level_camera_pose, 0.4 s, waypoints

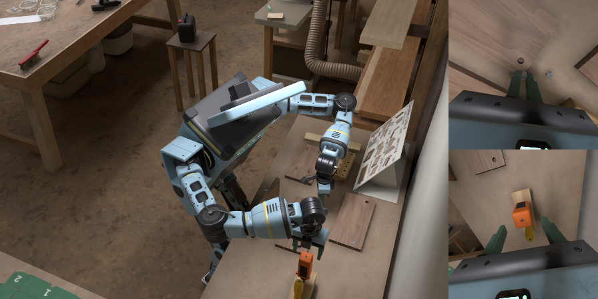R 215 1274 859, 0 100 -1, 90 0 -43, 72. L 346 1479 1264, 1 100 0, 8 0 100, 13. Base. Camera 2312, -3 68 73, 100 5 0
R554818465500600499590500457072 L586870566501600500508500600013 B500500500

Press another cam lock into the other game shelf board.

L585869563500600499494501600000
